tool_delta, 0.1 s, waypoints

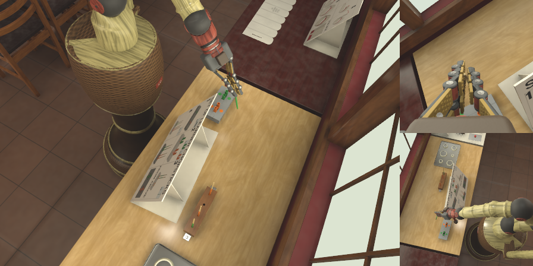R 181 768 590, 55 75 -37, -77 27 -58, 3. Base. Camera 1021, 6 88 47, 100 -7 0

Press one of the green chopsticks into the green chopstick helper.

R470484492500498488497 B501500500
